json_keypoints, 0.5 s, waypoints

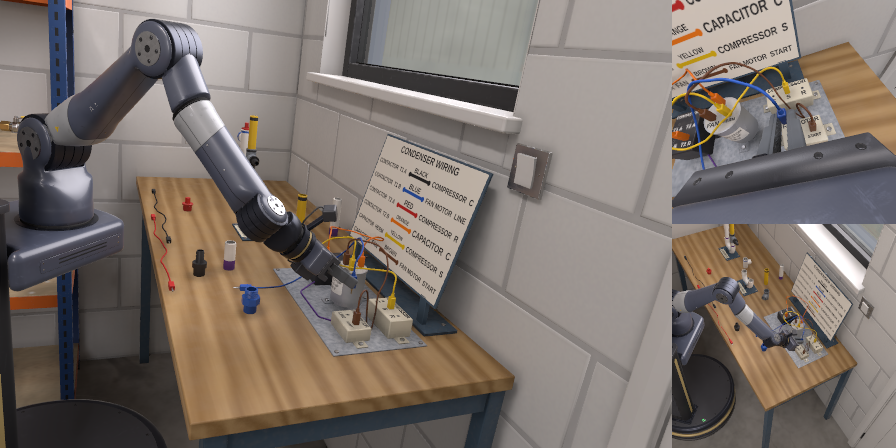R 140 -652 109, 57 -60 -57, -72 -69 0, 11. Base. Camera -786 -927 517, 90 31 -30, 36 -93 12
{"arm": {"points": [71.8, -580.1, 176.9, 150.9, -641.1, 108.5, 128.6, -662.3, 108.6]}, "base": [0.0, 0.0, 0.000]}

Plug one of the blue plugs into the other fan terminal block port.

{"arm": {"points": [72.7, -580.2, 166.7, 147.8, -644.9, 98.3, 133.3, -658.7, 98.4]}, "base": [-0.2, 0.0, 0.000]}
